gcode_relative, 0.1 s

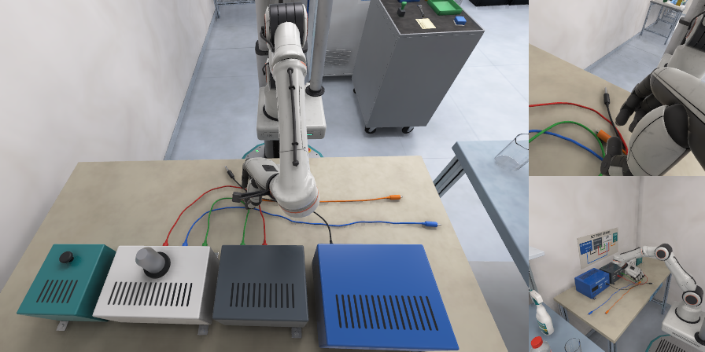R 550 -116 909, -2 -39 -92, -98 -18 10, 9, tips 24 45 155, 25 89 156, 9 62 105, -14 57 94, -31 56 85. Base. Camera 955 -2 1564, -58 -7 -81, -3 100 -6

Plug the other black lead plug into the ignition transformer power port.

G91 G1 X-7.1 Y-5.9 Z-1.4 A0.1 B-0.4 C-4.1 S9.0
